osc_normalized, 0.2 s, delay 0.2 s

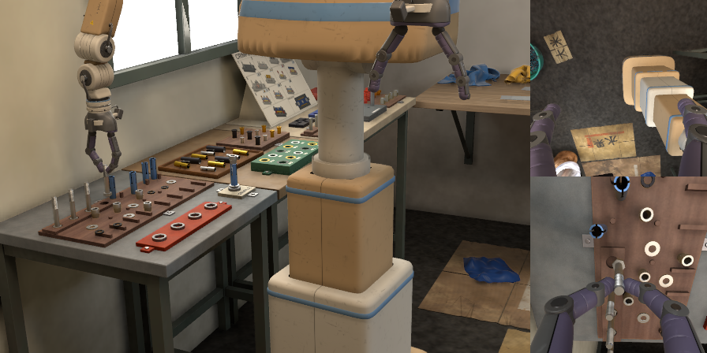R 94 -626 105, 0 0 -100, -8 100 0, 6, tips 0 -11 146, 0 12 146. L 294 284 415, 0 0 -100, 0 -100 0, 126, tips 0 75 146, 0 -74 147. Base. Camera 1383 713 641, -79 -53 -30, -54 84 -3

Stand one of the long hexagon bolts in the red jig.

[-0.115, 0.242, -0.002, -0.002, 0.002, 0.041, 1.00, 0.000, 0.000, 0.000, 0.000, 0.000, 0.000, 0.000, 0.000, 0.000, 0.000, 0.000, 0.000, -1.00, 0.000, 0.000, 0.000, 0.000, 0.000, 0.000, 0.000, 0.000, 0.000]
